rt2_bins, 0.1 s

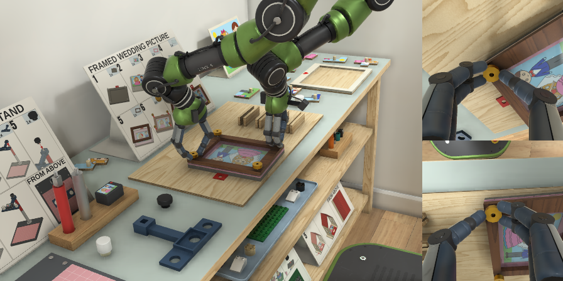R 342 103 51, 1 1 -100, -4 100 1, 16, tips 0 -18 144, 12 15 146, -12 15 146. L 521 248 51, 1 0 -100, -61 -79 -1, 16, tips 0 17 144, 12 -16 146, -12 -15 146. Base. Camera -168 1282 684, 47 -77 -44, -87 -49 -8

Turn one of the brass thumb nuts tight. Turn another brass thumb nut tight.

0 128 128 127 128 127 85 253 128 128 128 128 128 128 128 128 128 128 128 127 128 127 83 253 128 128 128 128 128 128 128 128 128 128 128 128
